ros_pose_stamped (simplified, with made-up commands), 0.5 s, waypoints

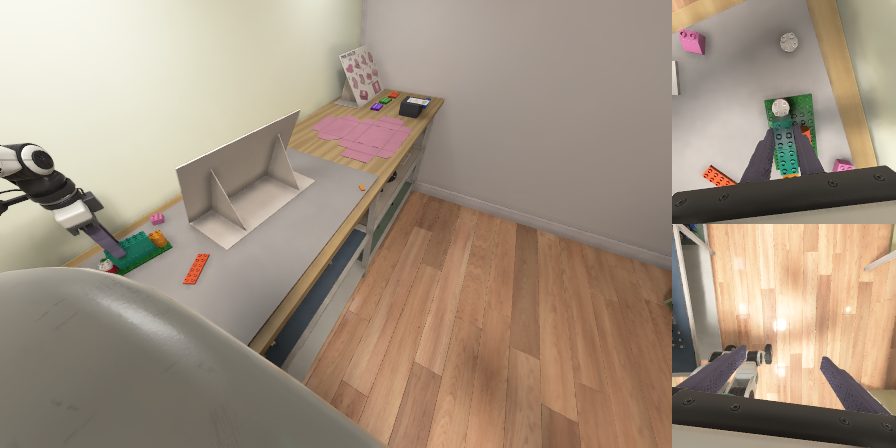R 330 -362 307, 0 0 -100, -17 -99 0, 128. L 187 734 72, 0 0 -100, 22 98 0, 30. Base. Head 30 46. Camera 140 40 564, 60 35 -72, 50 -87 0
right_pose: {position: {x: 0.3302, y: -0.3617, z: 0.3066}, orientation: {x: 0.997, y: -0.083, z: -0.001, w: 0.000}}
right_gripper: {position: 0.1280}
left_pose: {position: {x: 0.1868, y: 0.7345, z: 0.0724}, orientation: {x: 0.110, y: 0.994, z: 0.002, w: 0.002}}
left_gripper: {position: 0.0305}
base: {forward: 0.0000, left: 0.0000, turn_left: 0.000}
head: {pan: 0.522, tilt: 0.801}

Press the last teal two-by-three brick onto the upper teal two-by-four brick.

right_pose: {position: {x: 0.3303, y: -0.3615, z: 0.3066}, orientation: {x: 0.997, y: -0.083, z: -0.001, w: 0.000}}
left_gripper: {position: 0.0435}
base: {forward: 0.0001, left: 0.0000, turn_left: 0.000}
head: {pan: 0.520, tilt: 0.801}
